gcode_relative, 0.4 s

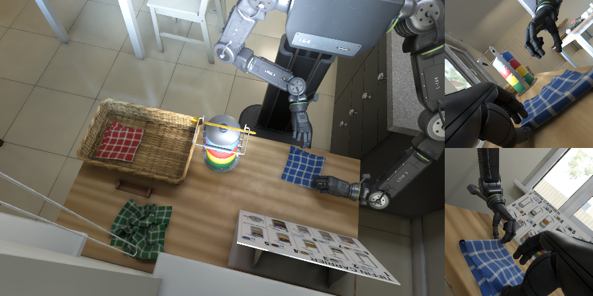R 281 40 71, 40 15 -90, 85 31 43, 40, tips 12 13 104, 20 66 106, 5 66 105, -9 34 55, -18 33 50. L 418 127 23, -6 -57 -82, 9 81 -58, 12, tips 13 -27 104, 20 -51 105, 5 -52 105, -8 -35 52, -18 -33 47. Base. Camera 841 -185 1069, -42 -5 -91, -22 97 4

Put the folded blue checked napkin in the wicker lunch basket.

T1 G91 G1 X0.0 Y0.0 Z0.0 A0.0 B0.0 C0.0 S39.7
T2 G91 G1 X0.5 Y-2.0 Z1.4 A0.0 B0.0 C0.0 S19.9
T2 M100 (thumb) -0.1 0.9 -0.3
T2 M100 (index) -0.3 -2.9 -0.1
T2 M100 (middle) -0.3 -2.9 0.0
T2 M100 (ring) 0.1 0.0 1.4
T2 M100 (little) -0.5 0.5 2.1
